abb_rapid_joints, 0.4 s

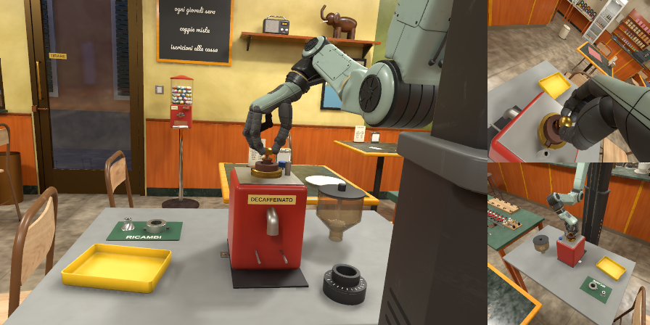R joints -17 15 97 40 -109 -78, 471 248 289, 0 0 -100, -33 95 0, 16, tips 19 39 148, 31 74 149, 8 74 148, -14 51 67. Torso joints 835. Camera -325 216 418, 97 11 -21, 12 -99 5
MoveAbsJ [-17.0,14.7,97.4,39.6,-108.8,-77.7], vmax, fine, tool0;
g_MoveTo 16.0;
Set_thumb [18.8,38.7,147.6];
Set_index [30.8,74.0,149.2];
Set_middle [8.2,73.7,148.2];
Set_ring [-14.3,51.4,67.0];
Set_torso [834.8];

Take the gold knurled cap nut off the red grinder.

MoveAbsJ [-20.0,8.4,109.1,36.5,-103.3,-61.8], vmax, fine, tool0;
g_MoveTo 1.2;
Set_thumb [20.7,50.8,144.3];
Set_index [29.6,67.2,147.2];
Set_middle [8.0,68.8,146.3];
Set_ring [-14.3,51.4,66.9];
